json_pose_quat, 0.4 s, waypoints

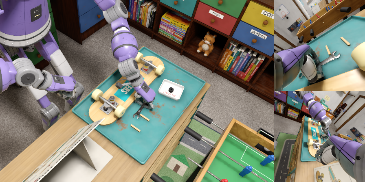R 333 -148 176, 0 -1 -100, 50 87 -1, 0, tips 15 41 124, 24 50 125, 6 50 125, -10 41 61. L 541 114 2, 0 0 -100, -99 -14 0, 2, tips 18 -34 106, 19 -58 108, 7 -44 66, -10 -40 59. Base. Camera 827 -478 967, -30 53 -79, 80 59 9
{"right": {"position": [0.333, -0.148, 0.176], "rotation": [0.000, -0.257, -0.966, 0.003], "gripper": 0.000, "thumb": [0.015, 0.041, 0.124], "index": [0.024, 0.050, 0.125], "middle": [0.006, 0.050, 0.125], "ring": [-0.010, 0.041, 0.061]}, "left": {"position": [0.541, 0.114, 0.002], "rotation": [0.001, -0.756, 0.654, -0.002], "gripper": 0.002, "thumb": [0.018, -0.034, 0.106], "index": [0.019, -0.058, 0.108], "middle": [0.007, -0.044, 0.066], "ring": [-0.010, -0.040, 0.059]}, "base": [0.000, 0.000, 0.000]}

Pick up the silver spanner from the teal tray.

{"right": {"position": [0.334, -0.148, 0.176], "thumb": [0.015, 0.045, 0.123], "index": [0.023, 0.048, 0.125], "middle": [0.006, 0.048, 0.125]}, "left": {"position": [0.540, 0.114, 0.013], "rotation": [0.000, -0.756, 0.655, -0.001], "gripper": 0.000, "thumb": [0.018, -0.035, 0.105], "index": [0.019, -0.054, 0.106], "middle": [0.007, -0.045, 0.065], "ring": [-0.010, -0.041, 0.058]}}
